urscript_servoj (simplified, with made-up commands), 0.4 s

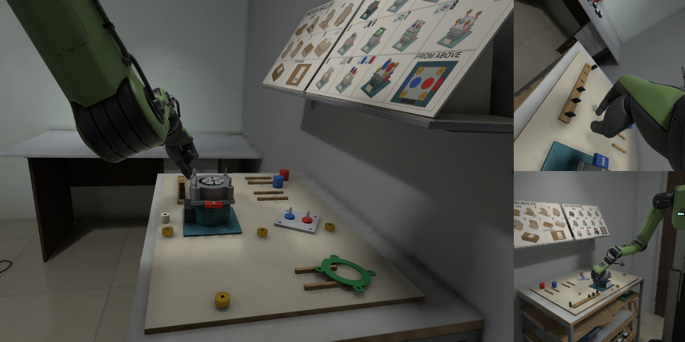R joints -9 27 102 -57 7, 446 -375 922, 1 -39 -92, 100 -2 2, 5, tips 15 32 124, 15 61 126, 7 43 74, -10 40 66. Torso joints 881. Base. Camera -377 -450 1193, 95 -13 -30, -11 -99 7
servoj([-0.1508, 0.4771, 1.7836, -0.9891, 0.1259])
rq_move(242)
set_thumb([0.015, 0.032, 0.124])
set_index([0.015, 0.061, 0.126])
set_middle([0.007, 0.043, 0.074])
set_ring([-0.010, 0.040, 0.066])
set_torso([0.881])
set_base([0.000, 0.000, 0.0000])

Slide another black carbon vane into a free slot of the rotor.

servoj([-0.1185, 0.3912, 1.6665, -0.8881, 0.0021])
rq_move(243)
set_thumb([0.015, 0.033, 0.124])
set_index([0.015, 0.062, 0.126])
set_ring([-0.010, 0.041, 0.065])
set_base([0.000, 0.000, -0.0005])
